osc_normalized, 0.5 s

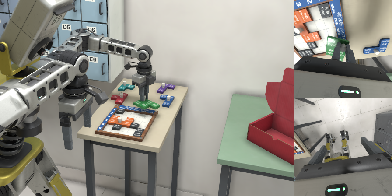R 303 -158 1110, 0 0 -100, 0 -100 0, 110. L 280 544 882, 0 0 -100, 41 91 0, 16. Base. Camera 747 -1018 1709, -25 86 -45, 96 29 2

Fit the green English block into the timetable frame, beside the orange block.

[0.000, 0.000, 0.000, 0.000, 0.000, 0.000, -1.00, 0.074, -0.144, -0.001, -0.009, 0.004, -0.590, 1.00, 0.000, 0.000, 0.000]
